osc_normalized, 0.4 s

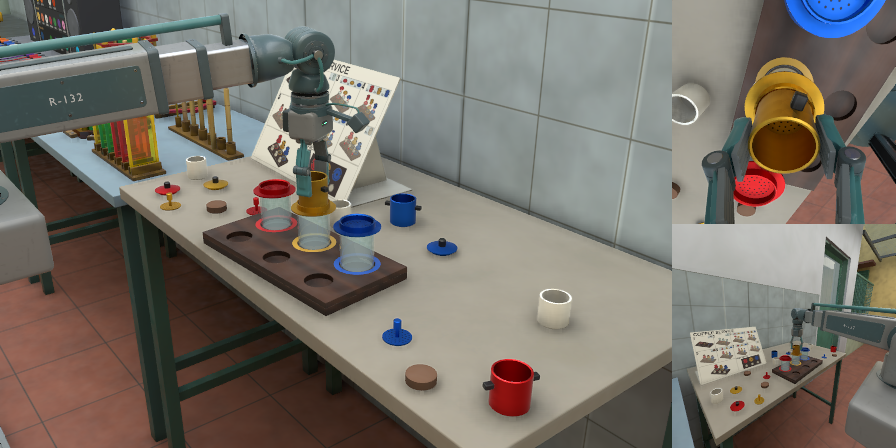R 595 -136 139, 0 0 -100, -89 -45 0, 51. Base. Camera -68 -1116 585, 54 74 -41, 81 -59 -2

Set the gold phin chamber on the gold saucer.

[0.003, -0.003, -0.024, 0.000, 0.000, 0.000, -0.30, 0.000, 0.000, 0.000]
